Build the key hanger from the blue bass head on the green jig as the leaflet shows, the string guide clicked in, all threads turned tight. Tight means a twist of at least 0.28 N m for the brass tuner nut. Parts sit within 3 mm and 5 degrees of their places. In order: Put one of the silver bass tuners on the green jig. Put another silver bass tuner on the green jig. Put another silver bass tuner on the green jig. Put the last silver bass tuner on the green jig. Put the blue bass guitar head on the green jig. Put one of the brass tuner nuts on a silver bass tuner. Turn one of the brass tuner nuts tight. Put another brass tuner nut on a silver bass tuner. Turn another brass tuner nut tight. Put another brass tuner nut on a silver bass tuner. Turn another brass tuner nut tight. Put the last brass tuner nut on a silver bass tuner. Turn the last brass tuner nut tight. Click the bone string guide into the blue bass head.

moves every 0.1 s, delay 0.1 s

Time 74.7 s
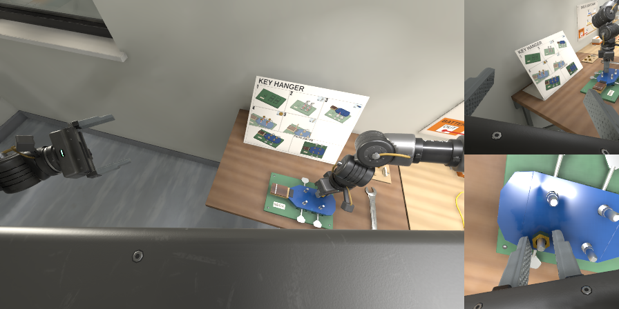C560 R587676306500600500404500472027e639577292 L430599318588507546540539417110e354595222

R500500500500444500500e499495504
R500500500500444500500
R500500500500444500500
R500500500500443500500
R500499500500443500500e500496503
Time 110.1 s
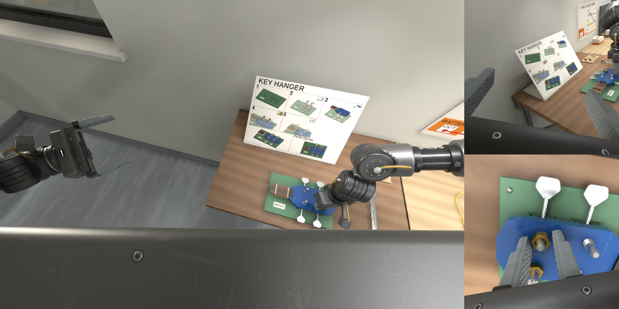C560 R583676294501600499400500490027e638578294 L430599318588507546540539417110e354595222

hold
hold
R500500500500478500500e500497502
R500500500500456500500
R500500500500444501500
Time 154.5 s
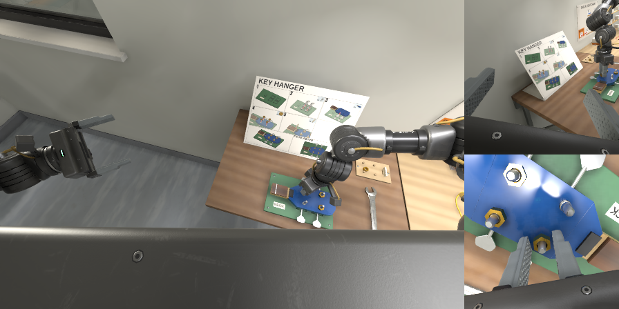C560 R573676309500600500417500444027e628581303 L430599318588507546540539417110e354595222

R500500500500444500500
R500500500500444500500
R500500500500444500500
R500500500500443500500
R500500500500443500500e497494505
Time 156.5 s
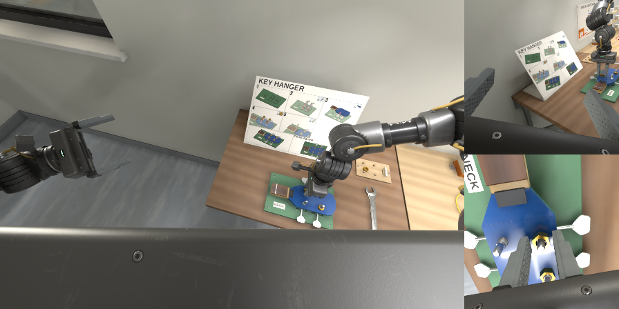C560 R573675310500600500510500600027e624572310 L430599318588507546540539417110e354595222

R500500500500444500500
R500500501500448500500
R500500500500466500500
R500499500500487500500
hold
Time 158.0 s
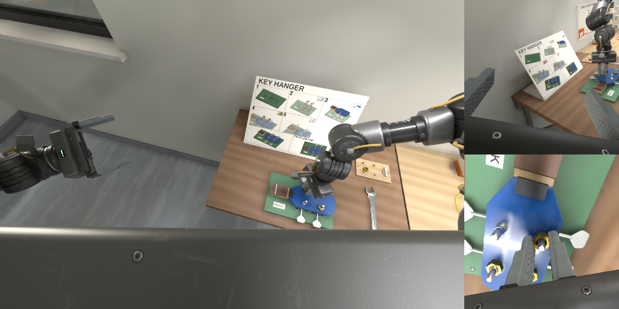C560 R572676310500600500489500599018e623571311 L430599318588507546540539417110e353595222

R500500500501556500500
R500500500501557500500e501503498
R500500500500556500500
R500500500500557500500
R500500500500556499500
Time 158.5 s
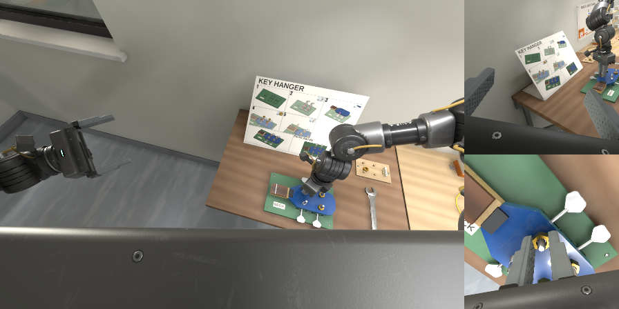C560 R572675310500600499578500562018e625573309 L430599318588507546540539417110e354595222

R500500500500556500500
R500500500500557500500e502504497
R500500500500556500500
R500500500500556499500
R501500500500556499500
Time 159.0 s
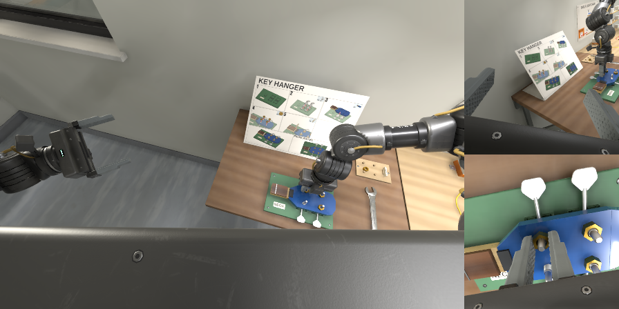C560 R572675310500600500594500467018e626576307 L430599318588507546540539417110e353595222

R501500500500556499500e500503499
R501500500500557500500
R501500500500557500500
R501500500500557499500
R500500500500556499500e499503500
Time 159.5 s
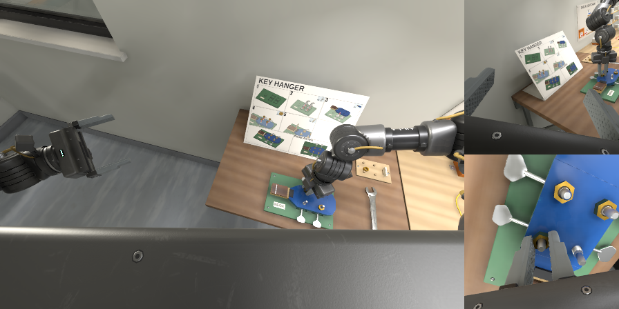C560 R572675310500600500523500403018e627578305 L430599318588507546540539417110e354595222

R500500500500556500500
R500500500500557500500
R500500500500557500500e501503498
R500500500500556500500
R500500500500556500500
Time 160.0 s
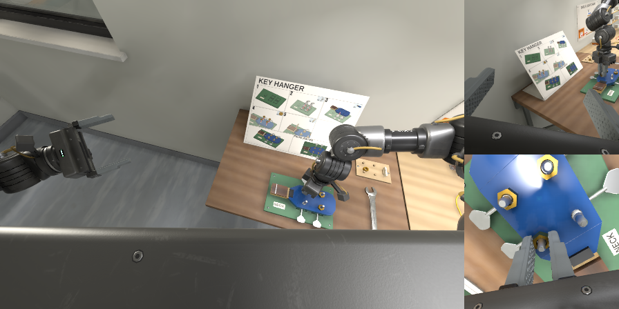C560 R572676310500600500430500429018e627580304 L430599318588507546540539417110e353595222

R500500500500553500510
R500500500500534500509
hold
R500500499500502500500
hold
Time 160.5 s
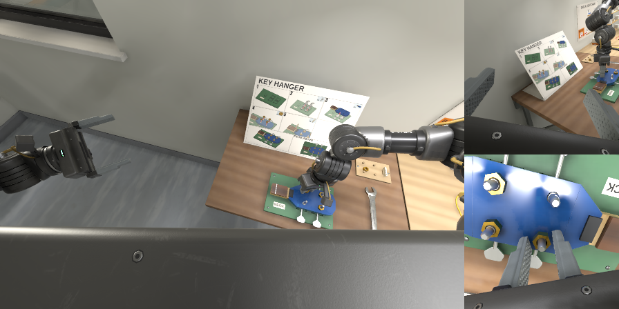C560 R572676310500600500402500481027e627582303 L430599318588507546540539417110e353595222

hold
hold
R500500500500478500500e499496503
R500500500500455500500
R500500500499444500500
R500500500499443500500e500494504
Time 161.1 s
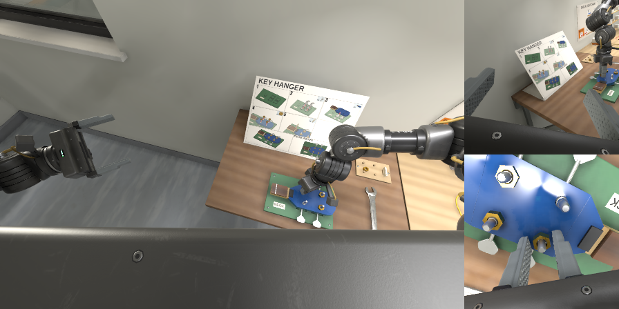C560 R572676310500600500412500453027e627581304 L430599318588507546540539417110e353595222

R500500500500444500500
R500499500500444500500
R500499500500443500500
R500500500500443500500e499495503
R500500500500444500500
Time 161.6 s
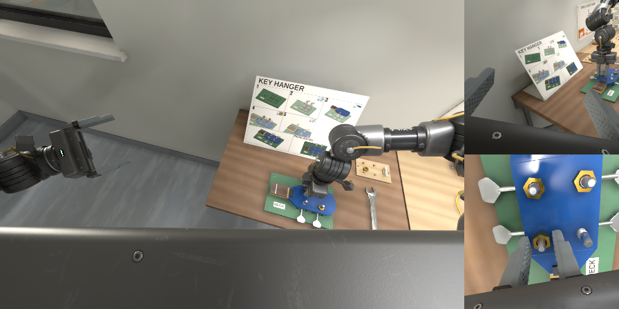C560 R572675310500600500492500400027e627579305 L430599318588507546540539417110e354595222

R501500500500444500500
R500500500500444500500e500495503
R500500500499444500500
R500500500499443500500
R500500500500444500500
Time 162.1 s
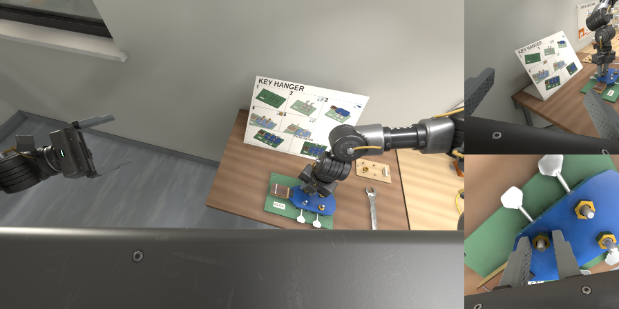C560 R572676310500600500580500440027e626577307 L430599318588507546540539417110e353595222

R500500500500444501500e499494503
R500500500500443501500
R500500500500443500500
R500500500500444500500
R500499500500444500500e497493505
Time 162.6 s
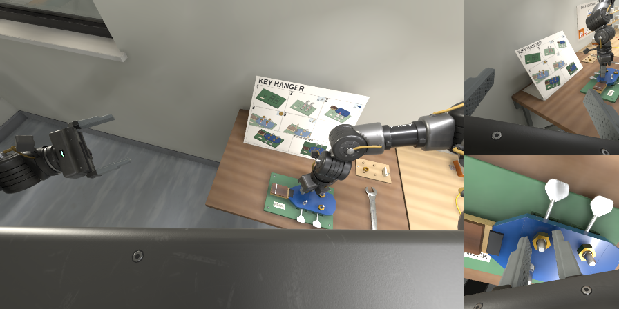C560 R572676310500600500593500536027e625575308 L430599318588507546540539417110e353595222

R501500500500443500500
R500500500500443500500
R500500500500444500500
R500500500500444501500
R500500500499443501500e497493504
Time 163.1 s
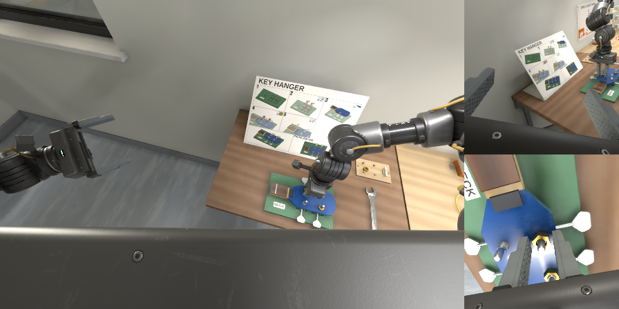C560 R572676310501600500520500598027e624572310 L430599318588507546540539417110e354595222

R500500500500444500500
R500499500500448500500
R500500499500466500500
R500500500500486500500
hold
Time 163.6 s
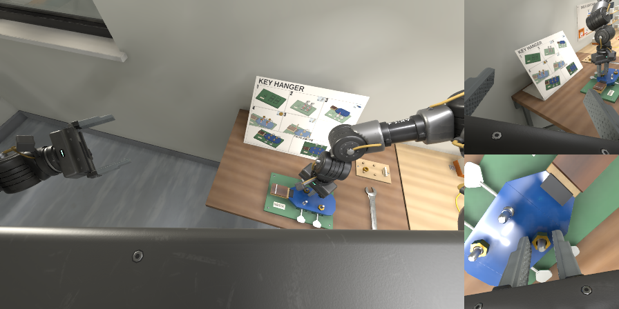C560 R572676310500600500436500577027e623570312 L430599318588507546540539417110e354595222

R501500500500500500473
hold
hold
hold
R500499500500504500500
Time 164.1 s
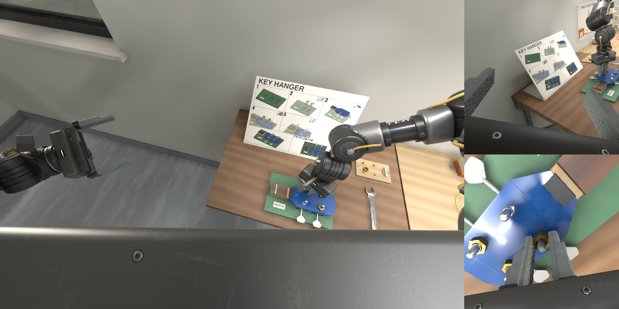C560 R572676310500600500434500575018e623570312 L430599318588507546540539417110e354595222

R500499500500523500500
R500500500500543500500
R500500499500554500500e501503498
R500500500500556500500
R500500500500557500500
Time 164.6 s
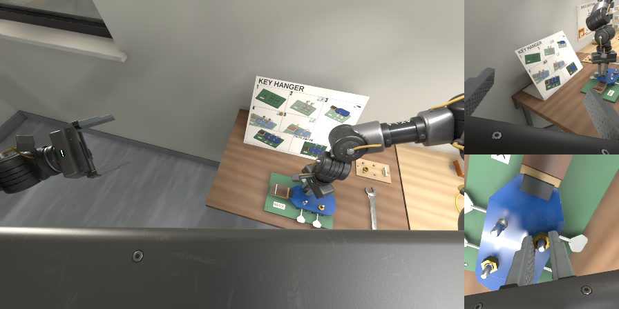C560 R572676310500600500479500598018e623571311 L430599318588507546540539417110e353595222

R500500500500556500500
R500500500500556500500
R500500500500556500500e501503498
R500500500500556500500
R500500500500557499500
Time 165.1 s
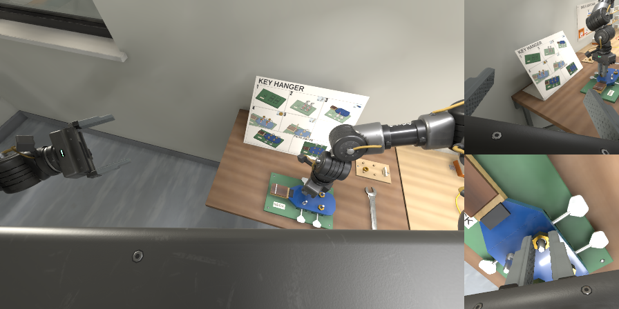C560 R572676310500600500571500570018e625574309 L430599318588507546540539417110e353595222

R500500500500556499500
R500500500500557500500
R500500500500556500500e502502498
R500500500500556500500
R500500500500556499500
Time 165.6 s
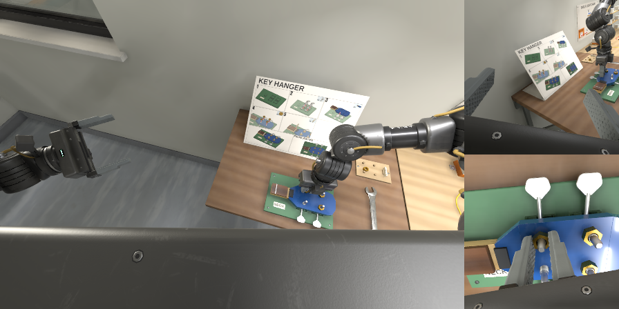C560 R572676310500600500597500476018e626576307 L430599318588507546540539417110e353595222

R500499500500557499500
R501499500500556500500
R501500500500556500500e501502498
R501500500500556500500
R501500500500556499500
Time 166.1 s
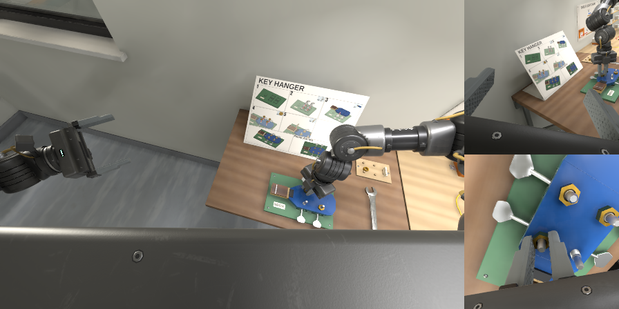C560 R572676310499600500532500405018e627578305 L430599318588507546540539417110e353595222

R501499500500557499500
R501499500500557499500
R501499500500556500500e500502498
R501500500500556500500
R500500499500556500500
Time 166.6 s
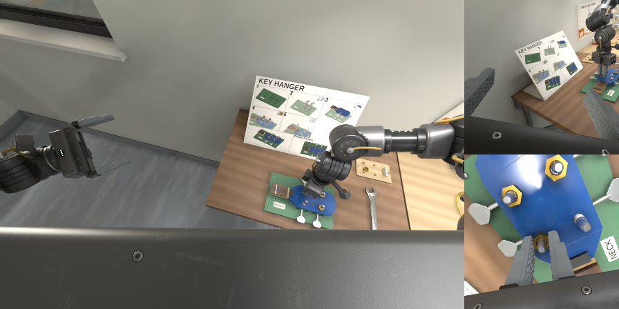C560 R572676310500600500437500422018e627581304 L430599318588507546540539417110e353595222

R500499499500553499510
R500499500500534500509
R500499500500513500500
hold
hold
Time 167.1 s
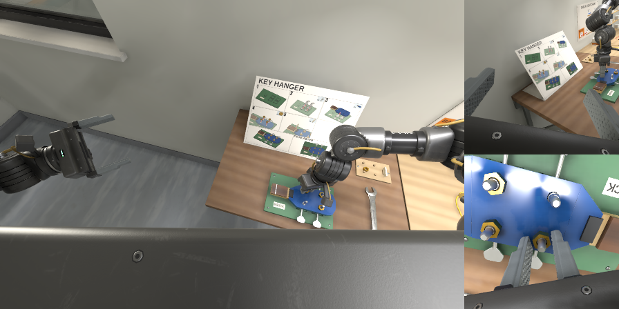C560 R572676310500600500402500481028e628583302 L430599318588507546540539417110e353595222

hold
hold
hold
hold
R500500500500478500500e499496503
R500500500500456500500
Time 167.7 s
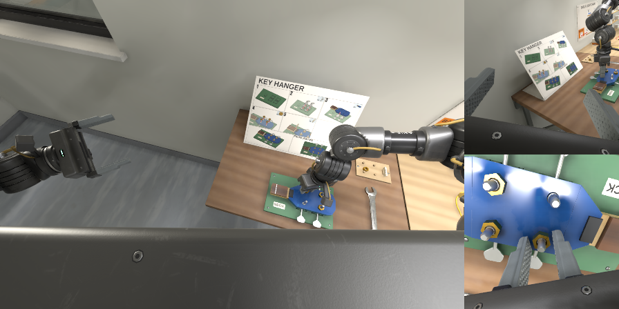C560 R572676310500600500402500478027e628582303 L430599318588507546540539417110e353595222

R500500500500445500500
R500500500500444500500e499494504
R500500500500444500500
R500500500499443500500
R500500500499443500500
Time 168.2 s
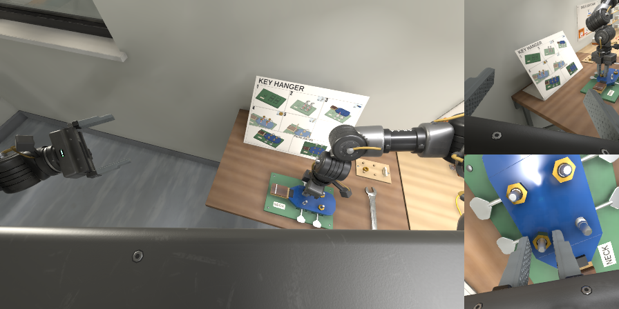C560 R572676310500600500463500407027e627580305 L430599318588507546540539417110e353595222

R501500500500443500500
R501500499500444500500e499495503
R500500499500444500500
R500500500500444500500
R500500500500443500500e499494504
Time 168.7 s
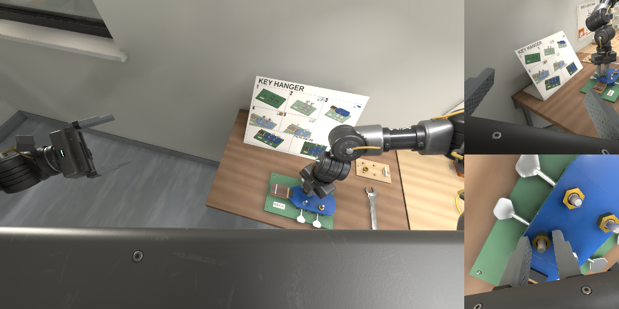C560 R572676310500600500559500419027e626578306 L430599318588507546540539417110e353595222

R500499500500444500500
R500499500500444501500
R500500500500444501500
R500500500500444500500e497495504
R500500500500443500500
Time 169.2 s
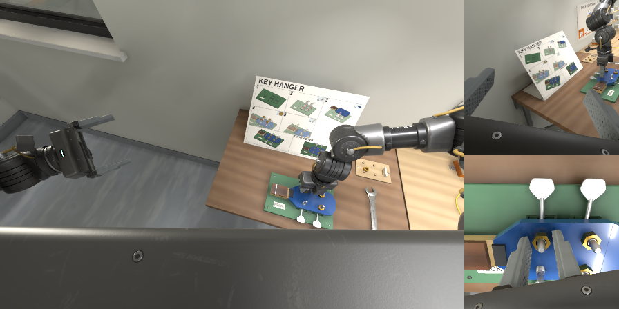C560 R572676310500600500600500507027e626576307 L430599318588507546540539417110e354595222

R500500500500444500500
R500500500500444500500
R500500500500444500500e497494505
R500500500500443500500
R501500500500443500500
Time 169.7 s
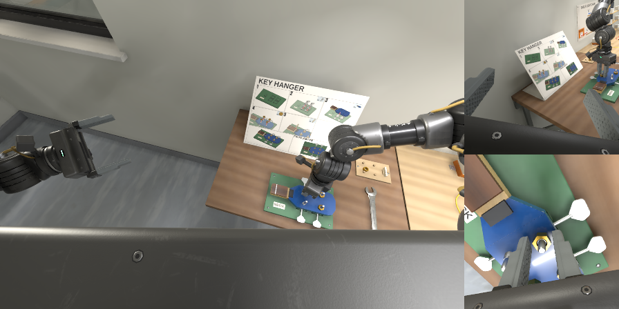C560 R572676310500600500548500588027e624573309 L430599318588507546540539417110e353595222

R500500500500444500500
R500500500499444500500e496494505
R500499500499443500500
R500499500500447500500
R500500499500466500500
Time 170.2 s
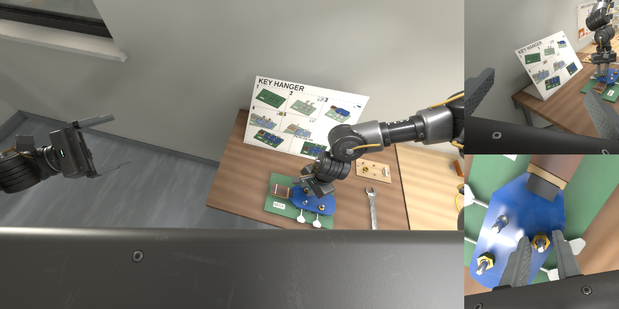C560 R572676310500600500451500587027e623571311 L430599318588507546540539417110e354595222

hold
hold
R500500500500500500473
hold
hold
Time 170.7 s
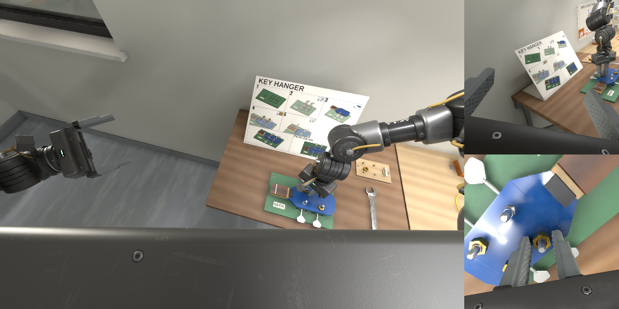C560 R572676310501600500434500576019e622570312 L430599318588507546540539417110e353595222

hold
R500500500500504500500
R500500500500523500500e501501499
R500500500500543500500
R500500500500554500500
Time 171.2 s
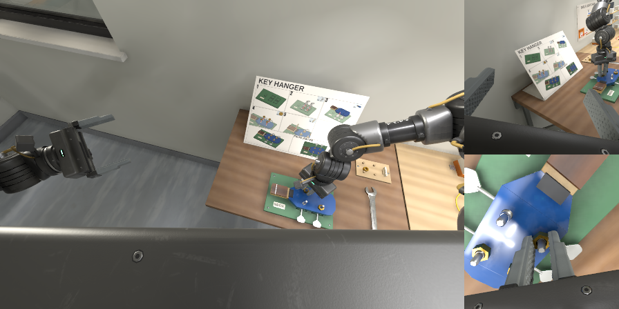C560 R572676310501600500452500588018e622571312 L430599318588507546540539417110e353595222

R500500500500556500500e503503497
R500500500501557500500
R500500500501556500500
R500500500500556500500
R500500500500556500500e502503498
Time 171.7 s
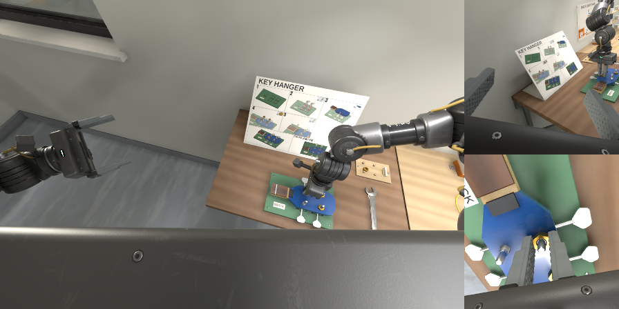C560 R572676310500600500547500588018e624573310 L430599318588507546540539417110e354595222

R500500500500556500500
R500500500500556500500
R500500500500557499500
R500500500500557499500e501504498
R500500500500556500500
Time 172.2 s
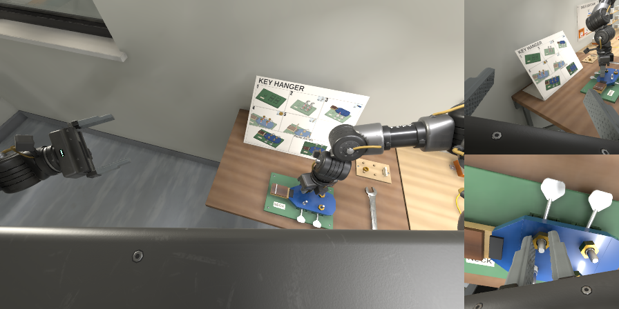C560 R572676310500600499600500507018e625575308 L430599318588507546540539417110e353595222

R500500500500556500500
R500500500500556499500e500505498
R501500500500556499500
R501500500500556499500e500503499
R501500500500556500500
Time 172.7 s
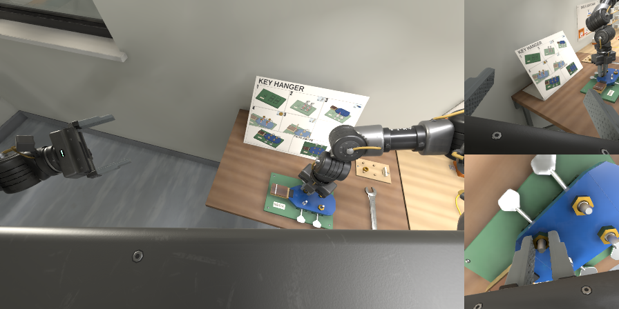C560 R572676310500600500559500419018e626578306 L430599318588507546540539417110e354595222

R501500500500557500500
R500500500500557499500e500504499
R500500500500556499500
R500500500500556500500
R501500500500557500500e501502498
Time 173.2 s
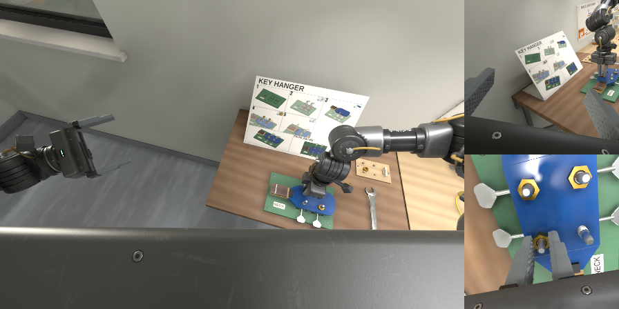C560 R572676310500600500463500407018e627580305 L430599318588507546540539417110e353595222

R500500500500556500500
R500500500500556500500
R500500500500553500510
R500500500500534500509
R500500500500514500500
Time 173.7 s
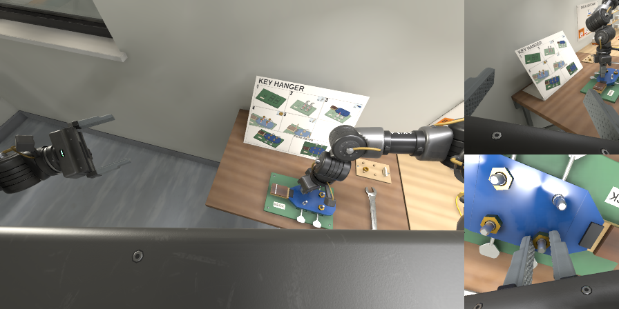C560 R572676310500600500405500470020e628582303 L430599318588507546540539417110e354595222

hold
hold
hold
R500500499500477500500
R500500499500455500500e499494504
R500500500500445500500
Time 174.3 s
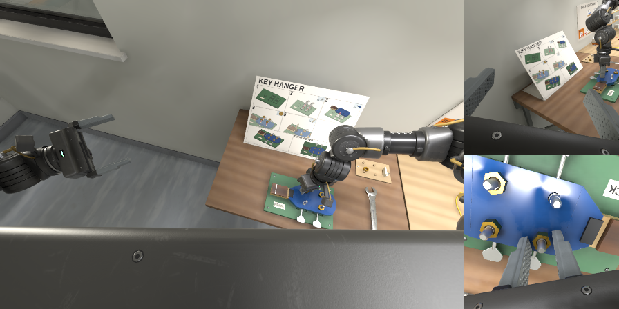C560 R572676310500600500404500471027e628583303 L430599318588507546540539417110e354595222

R500499500499444500500
R500500500499443500500
R500500500500443500500
R500500500500443500500e499495504
R500500500500444500500
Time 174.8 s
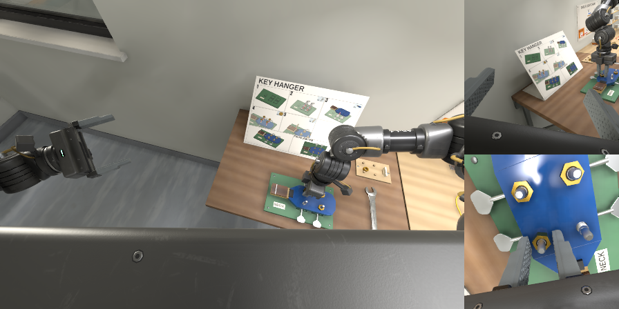C560 R572676310500600500473500404027e627580304 L430599318588507546540539417110e354595222

R501500500500444500500
R500500500500443500500e499494504
R500499500500443500500
R500499500500444500500
R500500499500444500500
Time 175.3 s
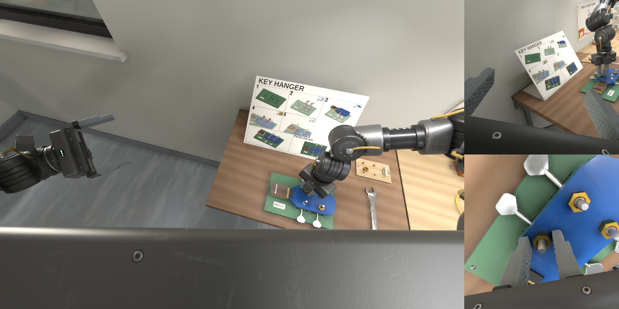C560 R572676310500600500567500426027e626577306 L430599318588507546540539417110e353595222

R500500500500444500500e498494504
R500500500500444500500
R500500501499443500500
R500500500499444500500
R500500500500443501500e499494503
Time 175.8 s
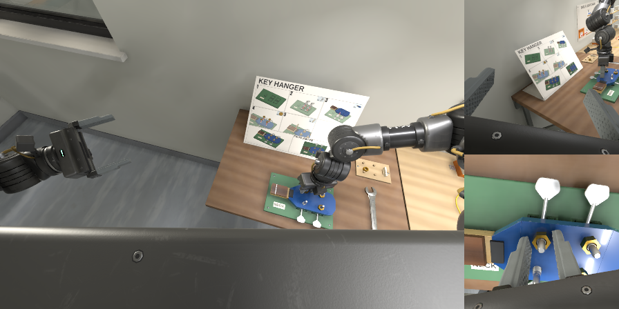C560 R572676310501600500600499506027e625576308 L430599318588507546540539417110e353595222

R501500500500444501500
R501500500500444500500
R500500500500444500500
R499500500500444500500e497494505
R500500500500444500500
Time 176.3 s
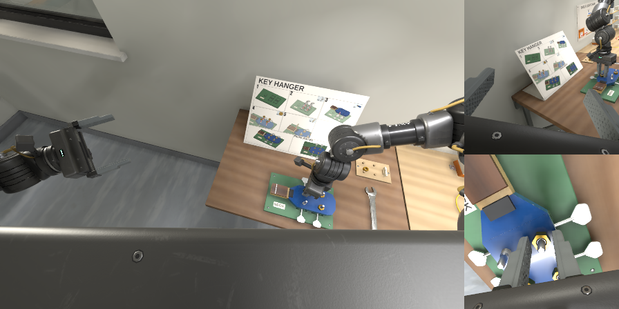C560 R572676310500600500538500592027e624573310 L430599318588507546540539417110e353595222

R500499500500443500500
R500499500500444500500
R500500500500448500500e498494504
R501500499499466500500
R500500500
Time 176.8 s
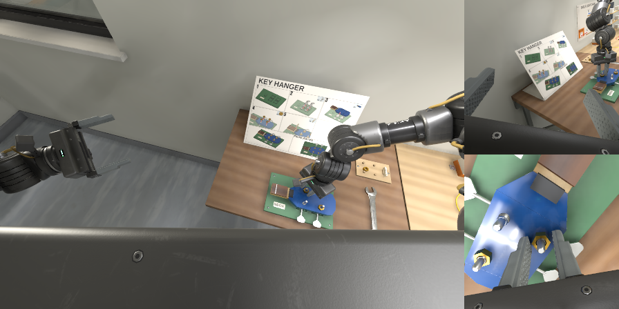C560 R572676310500600500445500583027e622570312 L430599318588507546540539417110e353595222

hold
R500500500500500500473
hold
hold
hold
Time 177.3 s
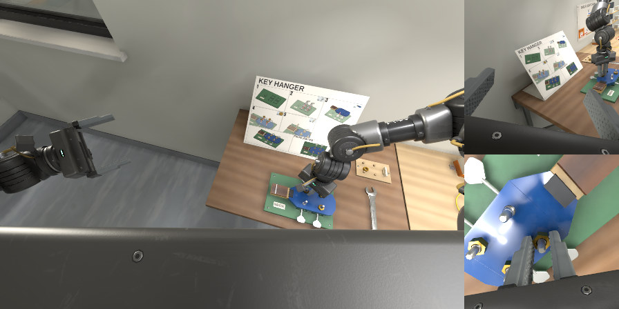C560 R572676310500600500434501575018e622570312 L430599318588507546540539417110e353595222

R500500500500504500500
R500500500500522500500
R500500500500542500500
R500500500500552500500
R500500500500555500500e503503497
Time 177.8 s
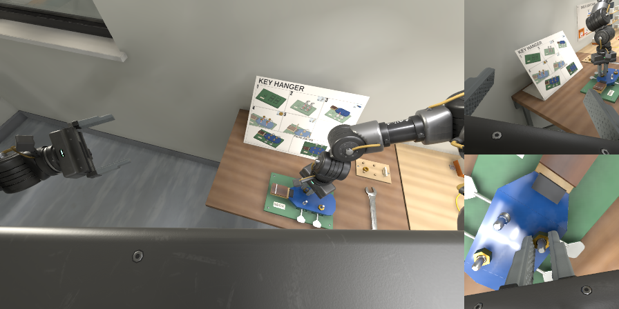C560 R572676310500600500459501591018e623571311 L430599318588507546540539417110e353595222

R500500500500555500500
R500500500500555500500
R500500500501554500500
R500500500500555499500
R500500500500555500500e501503498
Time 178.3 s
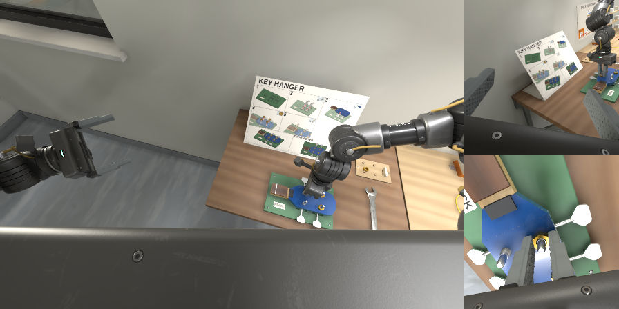C560 R572676310500600500545501589018e625574309 L430599318588507546540539417110e354595222

R500500500500555500500
R500500500500555499500
R500500500500555499500
R501500500500555500500
R501500500500555500500e502503497
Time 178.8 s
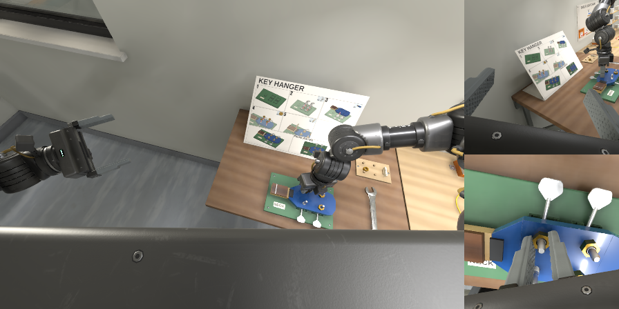C560 R572676310500600500600500503018e625576308 L430599318588507546540539417110e354595222

R501500500500555499500
R500500500500555499500
R500500500500555499500
R500500500500554500500e500503498
R501500500500554500500
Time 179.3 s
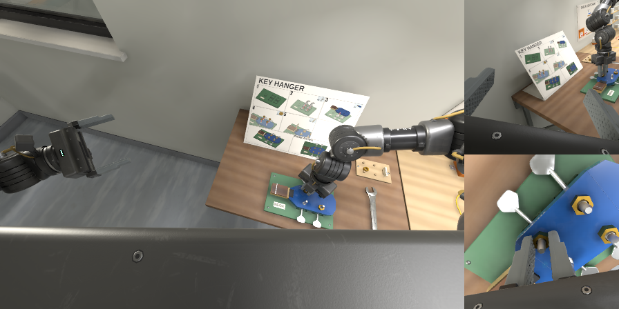C560 R572676310500600500558500419018e626578306 L430599318588507546540539417110e354595222

R501500500500555500500
R501500500500556500500
R500500500500554499500e500504499
R500500500499550499500
R500500500500547500500
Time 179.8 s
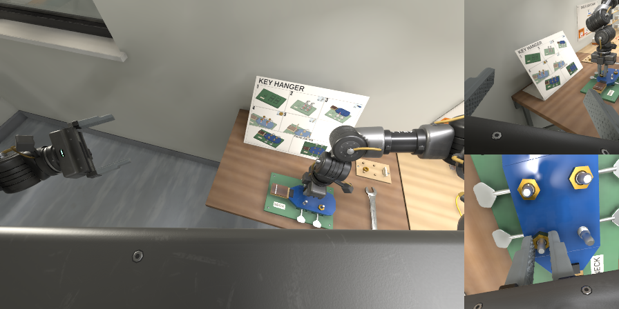C560 R572677310500600500474500403018e627581304 L430599318588507546540539417110e354595222

R500500500500545500500e501501499
R500500500500542500500
R500500500500527500500
R500500499500512500500
hold
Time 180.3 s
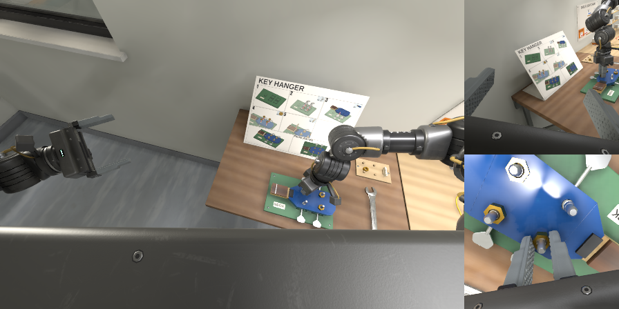C560 R572677310500600500413500451020e627582303 L430599318588507546540539417110e353595222

R500500500
hold
R500500500500501500510
R500500500500501500507
hold
hold
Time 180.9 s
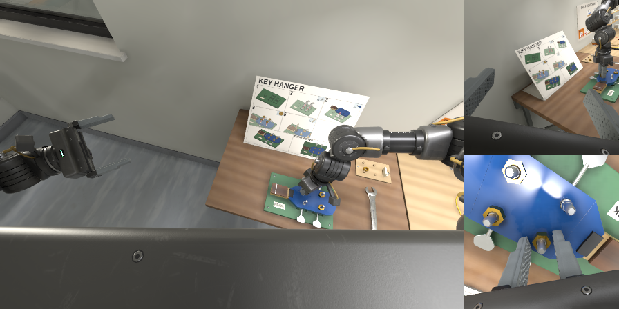C560 R572677310500600500412500453030e627582303 L430599318588507546540539417110e353595222

hold
hold
R500500500500477500500
R500500500500454500500
R500500500500443500500e500495503
R501497500500446500500
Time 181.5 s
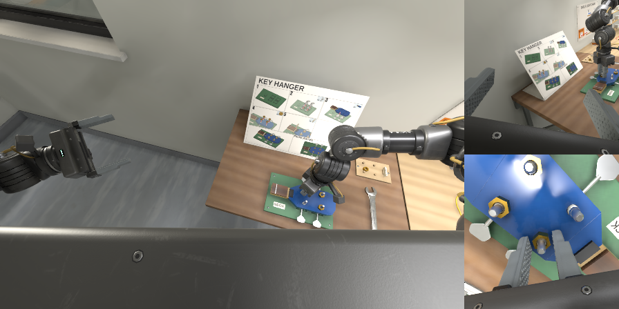C560 R572677310500600500430500428027e627582304 L430599318588507546540539417110e353595222

R502483500500462500500
R504470501500478500500
R514470505500484500500
R526479508499483500500
R534489511499481500500
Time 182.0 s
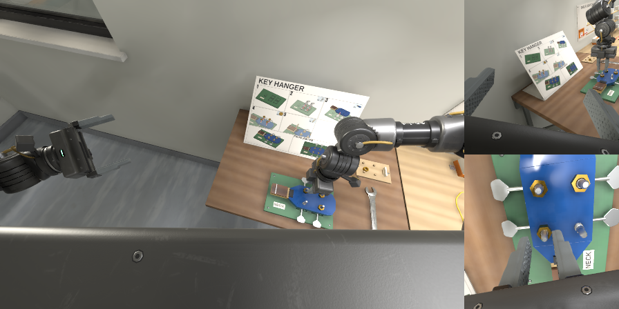C560 R575667311500600500486500401027e630574304 L430599318588507546540539417110e354595222

R538496512500480500500e524484478
R538500513500480500500
R538500513500480500500
R538500513500479500500
R538500512500479500500
